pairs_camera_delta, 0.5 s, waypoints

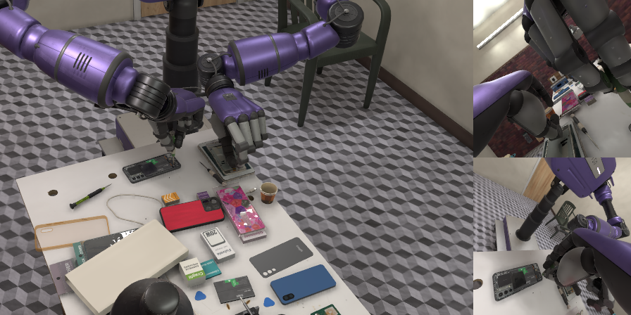R -188 -45 1642, 1 70 72, 28 -69 67, 0, tips 28 71 217, 42 92 220, 10 90 219, -18 75 98, -39 73 89. L 4 27 1642, 18 98 7, -36 0 93, 12, tips 29 -54 196, 30 -110 198, 11 -76 130, -17 -70 116, -37 -69 104. Camera 1126, 8 -77 -64

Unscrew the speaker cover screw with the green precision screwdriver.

R: position x=+3 y=+3 z=+0 rotation rx=+1.8 ry=-25.5 rz=-19.0 thumb thumb_x=+0 thumb_y=+9 thumb_z=-3 index index_x=-2 index_y=-6 index_z=-2 middle middle_x=+0 middle_y=-4 middle_z=-1 ring ring_x=-1 ring_y=+0 ring_z=+0 little little_x=+1 little_y=+0 little_z=+0 | L: position x=+0 y=+0 z=+0 rotation rx=+0.1 ry=+0.0 rz=+0.0 grip=-1 thumb thumb_x=+0 thumb_y=+0 thumb_z=+0 index index_x=+0 index_y=+0 index_z=+0 middle middle_x=+0 middle_y=+0 middle_z=+0 ring ring_x=+0 ring_y=+0 ring_z=+0 little little_x=+0 little_y=+0 little_z=-1
